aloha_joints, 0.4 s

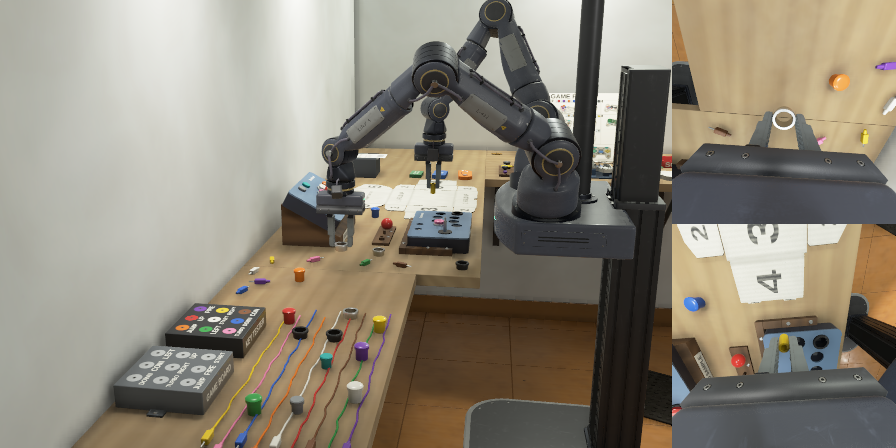R joints 17 24 9 125 -42 36 -64, 360 -258 125, 0 1 -100, -100 -1 0, 14. L joints 11 50 12 85 -39 51 -67, 543 227 89, 0 0 -100, 100 1 0, 33. Torso joints 570. Base. Camera 197 1953 640, 20 -94 -28, -98 -20 -2
[0.188, 0.877, 0.207, 1.476, -0.674, 0.895, -1.166, 0.30, 0.289, 0.413, 0.162, 2.174, -0.728, 0.634, -1.109, 0.13, 0.570, 0.000, 0.000, 0.000]

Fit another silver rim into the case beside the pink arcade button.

[-0.009, 0.839, 0.194, 1.679, -0.698, 0.819, -0.889, 0.21, 0.490, 0.261, 0.138, 2.267, -0.676, 0.596, -1.372, 0.10, 0.570, 0.000, 0.000, 0.000]
